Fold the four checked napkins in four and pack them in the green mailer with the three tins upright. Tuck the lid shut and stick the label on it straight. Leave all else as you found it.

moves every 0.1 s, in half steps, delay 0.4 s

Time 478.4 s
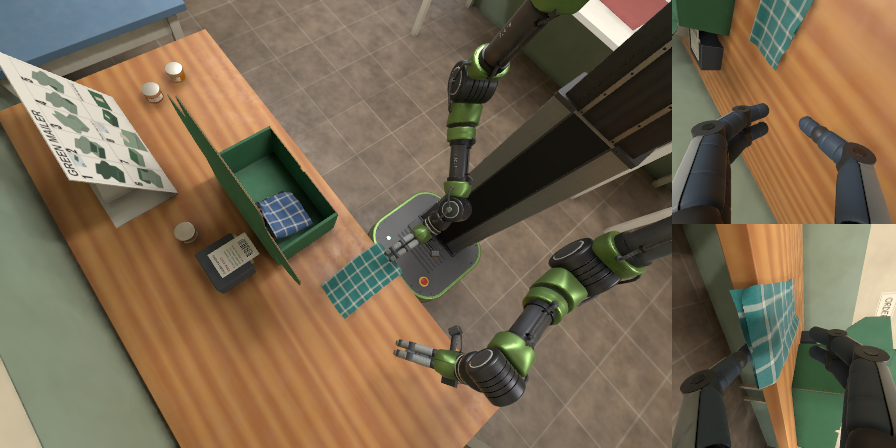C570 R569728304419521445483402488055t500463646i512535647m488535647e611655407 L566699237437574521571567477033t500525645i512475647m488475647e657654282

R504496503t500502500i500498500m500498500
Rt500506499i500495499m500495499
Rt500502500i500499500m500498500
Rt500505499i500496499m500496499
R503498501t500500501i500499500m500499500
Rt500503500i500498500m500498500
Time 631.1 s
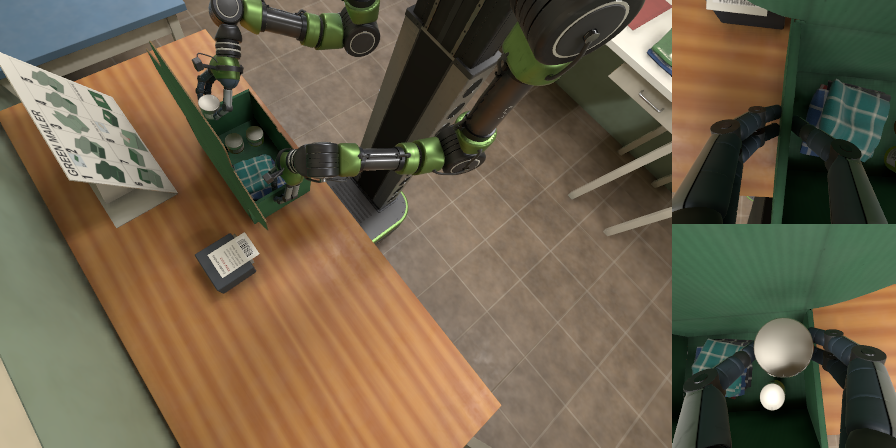C570 R436686396453581465440500580047t500467645i512531646m488532646e535656444 L483705342470593478441500580005t500512646i512490647m488490647e595657355

hold
hold
R504498500 L502498499
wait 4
R504504494
R505512487
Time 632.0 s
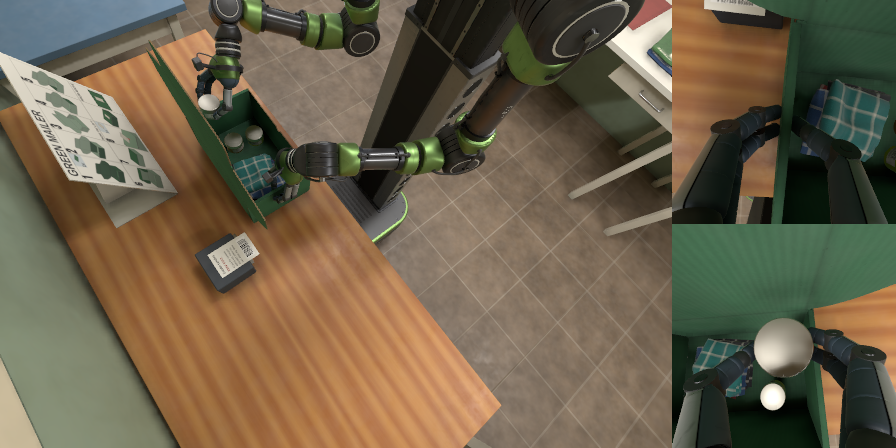C570 R436686396453581465440500580047t500467645i512531646m488532646e536656444 L483705342470593478441500580005t500513646i512491646m488490646e595657355

R505518478
R505524473
R506528471
R506530471
R505532473
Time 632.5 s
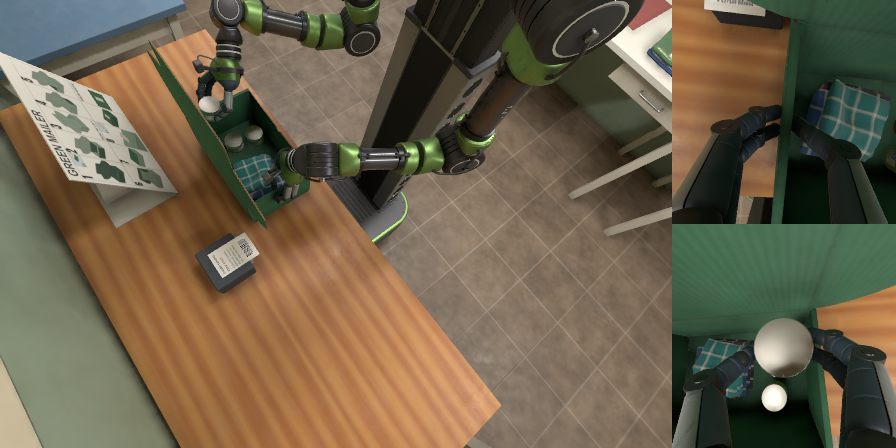C570 R436687394453581465440500580047t500467645i512531646m488532646e536656445 L483705342470593478441500580005t500513646i512491646m488490646e595657355

R501534479
R499540485
R497546488
R496554491
